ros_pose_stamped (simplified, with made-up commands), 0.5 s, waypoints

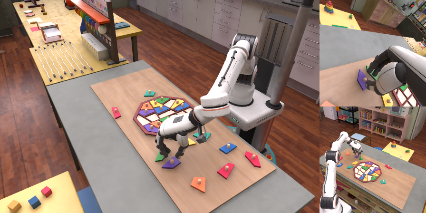R 720 253 70, -1 -1 -100, 62 -78 0, 25, tips 21 44 177, 34 90 178, 9 89 178, -14 57 94, -30 55 85. Base. Camera 1097 796 797, -41 -69 -60, -85 52 -1
pose: {position: {x: 0.7203, y: 0.2530, z: 0.0704}, orientation: {x: 0.945, y: 0.328, z: -0.006, w: 0.005}}
gripper: {position: 0.0246}
thumb: {thumb_x: 0.0209, thumb_y: 0.0436, thumb_z: 0.1772}
index: {index_x: 0.0341, index_y: 0.0898, index_z: 0.1785}
middle: {middle_x: 0.0093, middle_y: 0.0892, middle_z: 0.1779}
ring: {ring_x: -0.0140, ring_y: 0.0573, ring_z: 0.0936}
little: {little_x: -0.0301, little_y: 0.0554, little_z: 0.0846}
base: {forward: 0.0000, left: 0.0000, turn_left: 0.000}

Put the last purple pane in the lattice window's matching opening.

pose: {position: {x: 0.7225, y: 0.2590, z: 0.0644}, orientation: {x: 0.945, y: 0.328, z: -0.004, w: 0.001}}
gripper: {position: 0.0242}
thumb: {thumb_x: 0.0210, thumb_y: 0.0435, thumb_z: 0.1772}
index: {index_x: 0.0342, index_y: 0.0891, index_z: 0.1785}
middle: {middle_x: 0.0093, middle_y: 0.0890, middle_z: 0.1779}
ring: {ring_x: -0.0142, ring_y: 0.0573, ring_z: 0.0938}
little: {little_x: -0.0297, little_y: 0.0554, little_z: 0.0846}
base: {forward: -0.0001, left: -0.0001, turn_left: 0.000}
